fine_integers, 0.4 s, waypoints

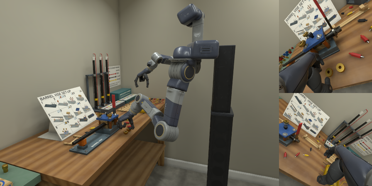R 442 -185 275, 0 0 -100, 100 0 0, 69, tips 15 5 125, 24 89 126, 6 89 126, -10 40 66, -21 39 59. L 448 114 29, 0 1 -100, -98 -20 0, 27, tips 16 -18 106, 16 -77 107, 6 -44 74, -10 -40 66, -21 -40 59. Base. Camera -58 1120 501, 37 -91 -20, -93 -37 -2
44239,-18474,27505,22215,22137,-17,6892,1491,502,12457,2405,8887,12580,619,8899,12575,-975,4004,6586,-2105,3925,5936,44836,11369,2943,-24290,19875,69,2749,1603,-1765,10630,1608,-7655,10740,646,-4373,7401,-1024,-4001,6578,-2124,-3957,5899,0,0,0

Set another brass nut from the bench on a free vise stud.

44249,-18460,27503,22212,22134,-27,6895,1488,530,12458,2407,8871,12580,616,8908,12578,-980,3995,6583,-2078,3930,5942,44875,11341,56,-24285,19866,61,2790,1585,-1741,10603,1616,-7707,10773,609,-4385,7408,-1031,-3992,6572,-2091,-3961,5908,-2,-9,-1
